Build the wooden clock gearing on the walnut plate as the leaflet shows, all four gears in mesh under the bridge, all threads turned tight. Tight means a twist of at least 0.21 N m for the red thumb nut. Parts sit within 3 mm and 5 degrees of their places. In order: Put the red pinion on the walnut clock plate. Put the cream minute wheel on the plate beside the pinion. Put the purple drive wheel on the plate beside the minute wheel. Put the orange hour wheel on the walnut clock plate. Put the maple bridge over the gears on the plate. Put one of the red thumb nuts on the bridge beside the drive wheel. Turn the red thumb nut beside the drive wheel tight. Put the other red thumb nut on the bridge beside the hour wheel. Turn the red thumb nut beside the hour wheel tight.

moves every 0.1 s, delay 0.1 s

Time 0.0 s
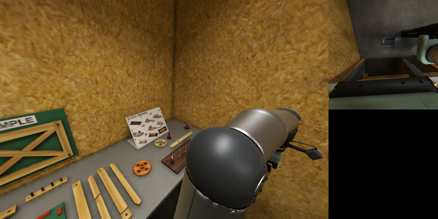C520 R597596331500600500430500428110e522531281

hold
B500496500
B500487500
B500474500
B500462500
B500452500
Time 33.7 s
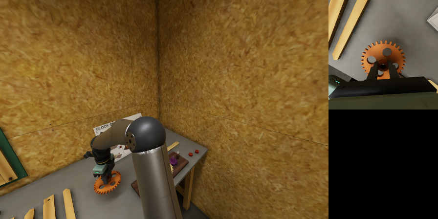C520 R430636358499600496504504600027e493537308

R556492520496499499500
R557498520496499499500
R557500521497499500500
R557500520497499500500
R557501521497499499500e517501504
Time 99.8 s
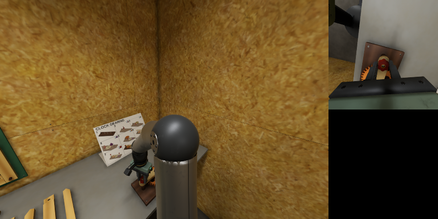C520 R471647361500600500421500561031e506533299

R501500500500559500500
R501500500500559500500
R501500500500559500500e499500500
R501500500500559500500
R501500500500550500510
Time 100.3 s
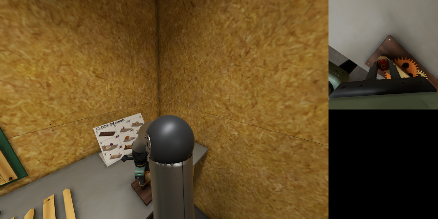C520 R471647361500600500520500598031e504533298

R501500500500509500507
R501500500500465500500
R500500500500445500500
R499500500500441500500
R500500500500441500500
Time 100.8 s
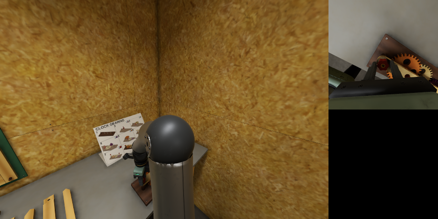C520 R471647361500600500491500600038e504533298

R500500500500442500500e507501503
R500500500500441500500
R500500500500441500500
R500500500500442500500
R500500500500442500500
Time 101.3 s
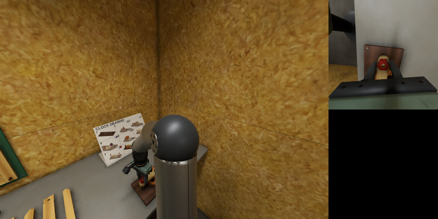C520 R471647361500600500406500535038e507533299

R500500500500441500500e507501503
R500500500500441500500
R501500500500442500500
R500500500500442500500e509501504
R500500500500441500500
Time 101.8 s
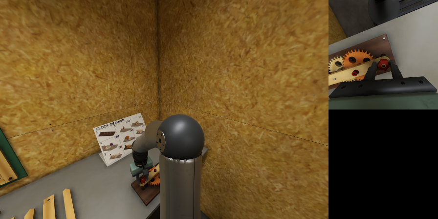C520 R471647361500600500427500431038e511534301

R500500500500442500500
R499500500500442500500
R500500500500441500500e514503507
R500500500500441500500
R500501500500442500500e519506510
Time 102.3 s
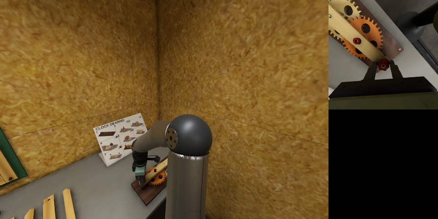C520 R471647361500600500531500405038e518535304

R500501500500442500500
R501500500500442500500
R500500500500442500500e526511515
R500500500500445501500
R500500500500466501500
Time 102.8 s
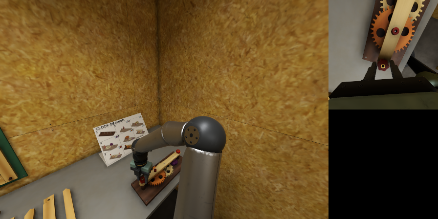C520 R471647361500600500599500485038e531541312

R499500500500489500500
hold
hold
R501500499500525500488
R501500499500550500500
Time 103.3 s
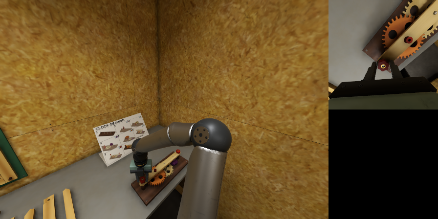C520 R471647361500600500600500500038e530540311

R499500499500558500500
R500500500500559500500
R500500500500559499500
R500500500500559499500e483494491
R500500500500558500500
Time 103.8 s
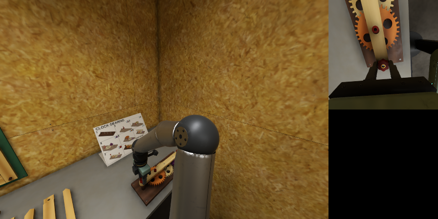C520 R471647361500600500544500410032e517535304

R500500500500558500500
R500500500500558500500
R500500500500558500500
R500500500500558500500
R500500500500559500500
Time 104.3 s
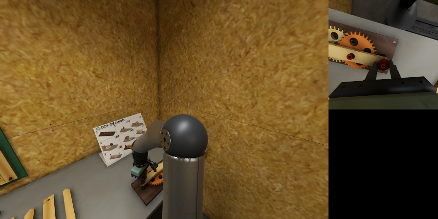C520 R471647361500600500439500421032e510533301

R500500500500559500500e496499498
R500500500500558500500
R500500500500558500500
R500500500500559500500
R501500500500559500500
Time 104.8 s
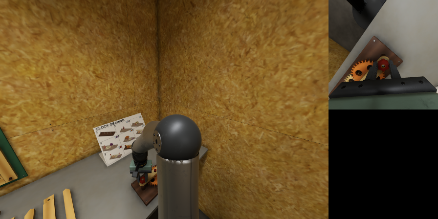C520 R471647361500600500402500520032e507533299

R501500500500559500500
R501500500500558500500
R501500500500558500500
R501500500500558500500e499500499
R501500500500559500500
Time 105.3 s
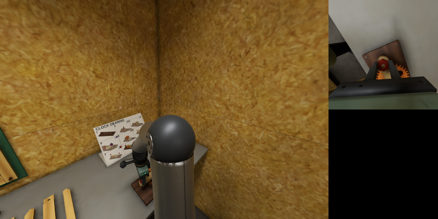C520 R471647361500600500475500597032e505533298

R501500500500559500500
R501500500500551500510
R501500500500510500506
R500500500500465500500
R499500500500446500500
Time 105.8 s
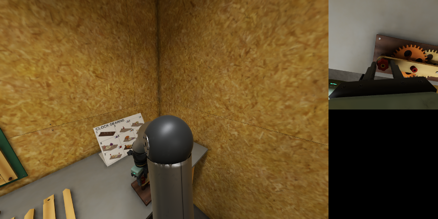C520 R471647361500600500535500594038e504533298

R500500500500443500500
R500500500500443500500e506500503
R500500500500443500500
R501500500500442500500
R500500499500443500500
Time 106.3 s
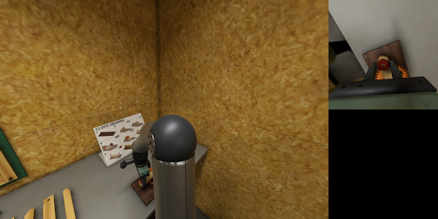C520 R471647361500600500433500575038e506533299

R500500500500443500500
R500500500500443500500e507501504
R500500500500443500500
R500500500500443500500
R499500500500443500500
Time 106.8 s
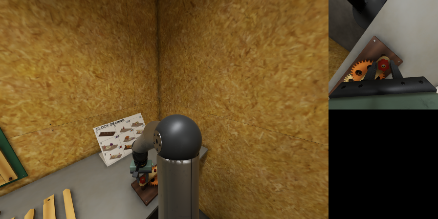C520 R471647361500600500403500475038e509533300

R500500500500443500500
R500500500500444500500e510502504
R500500500500443500500
R501500501500443500500
R500500500500443500500
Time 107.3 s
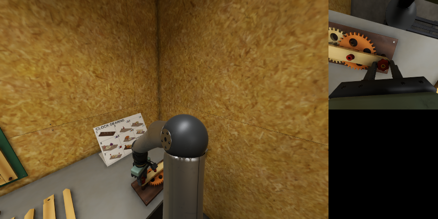C520 R471647361500600500477500403038e514534302

R500500500500443500500e515504507
R500500500500443500500
R500500500500443500500
R500500500500443500500e521507512
R500500500500443500500
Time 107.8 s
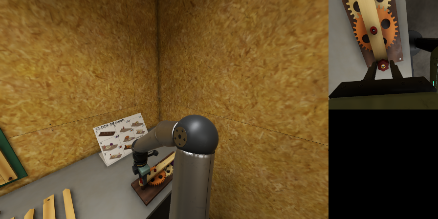C520 R471647361500600500576500435038e523537307

R500500500500447500500
R499500500500468501500
R500500500500489501500
hold
hold
